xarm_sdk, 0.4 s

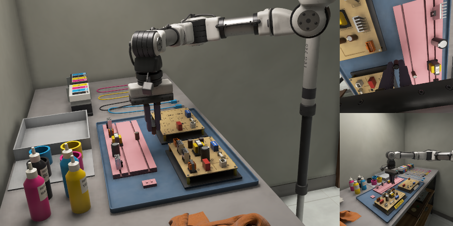R 765 71 80, 1 0 -100, 100 -6 1, 12. Base. Camera 980 1039 490, -25 -90 -36, -95 29 -7
arm.set_servo_cartesian([765.0, 70.6, 80.3, 179.5, 0.2, 86.4])
arm.set_gripper_position(93)
base.move(0.0, 0.0, 0.0)

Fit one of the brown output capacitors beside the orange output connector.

arm.set_servo_cartesian([715.5, -19.9, 86.6, 179.8, 0.3, 86.5])
arm.set_gripper_position(71)
base.move(0.0, -0.1, 0.0)
